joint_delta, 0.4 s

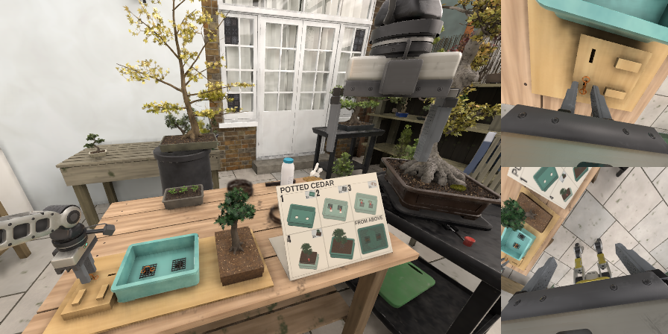R joints 141 5 -122 61 -35 98 -135, 454 -38 485, 0 0 -100, 0 -100 0, 110. L joints 15 84 -37 66 93 -67 105, 319 631 56, 0 0 -100, -80 -60 0, 24. Torso joints 422. Base. Camera 126 34 570, 86 34 -39, 37 -93 0

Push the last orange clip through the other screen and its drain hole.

L500494499495495503499500 B500500500
